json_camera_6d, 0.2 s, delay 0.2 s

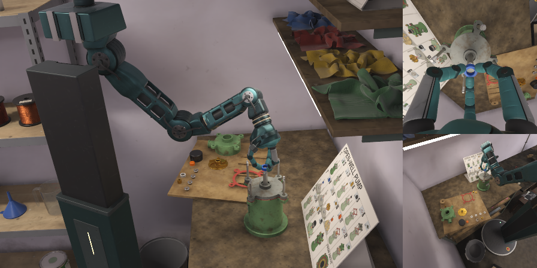R 219 108 1438, 9 87 49, -50 -38 78, 20, tips 0 -17 151, 17 10 151, -16 9 151. Base. Camera 1041, -8 -88 -47
{"arm": {"position": [0.219, 0.108, 1.438], "rotation": [-0.864, 0.313, -0.395, -0.496, -0.384, 0.779], "gripper": 0.020, "thumb": [0.000, -0.017, 0.151], "index": [0.017, 0.010, 0.151], "middle": [-0.016, 0.009, 0.151]}, "base": [0.000, 0.000, 0.000]}

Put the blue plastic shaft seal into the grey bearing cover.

{"arm": {"position": [0.220, 0.124, 1.445], "rotation": [-0.864, 0.313, -0.395, -0.495, -0.383, 0.780], "gripper": 0.005, "thumb": [0.000, -0.002, 0.143], "index": [-0.004, -0.003, 0.138], "middle": [0.006, -0.002, 0.138]}, "base": [0.000, 0.000, 0.000]}
